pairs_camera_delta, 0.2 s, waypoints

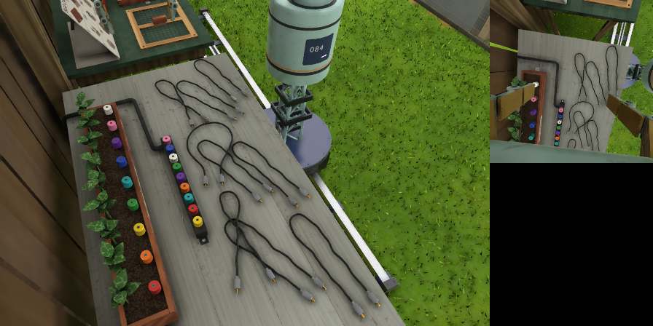R -317 -427 1090, 0 62 79, 92 -31 24, 176. Camera 930, 0 -62 -79

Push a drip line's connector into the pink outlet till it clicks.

position x=+0 y=+13 z=+16 grip=+1
